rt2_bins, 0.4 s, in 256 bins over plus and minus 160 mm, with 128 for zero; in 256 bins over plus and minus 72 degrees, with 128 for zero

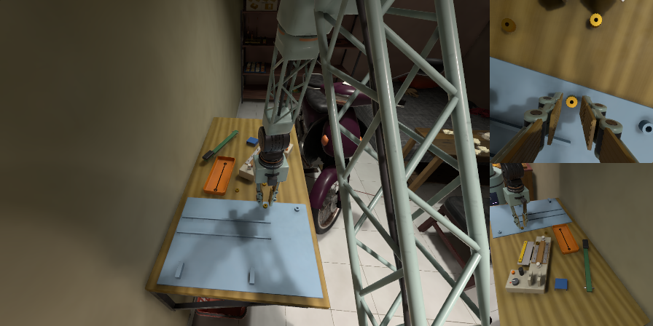R 590 169 55, 0 0 -100, 18 -98 0, 31. Camera 63 217 760, 73 6 -68, 9 -100 0

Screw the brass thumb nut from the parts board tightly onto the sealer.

0 128 128 116 128 128 128 211
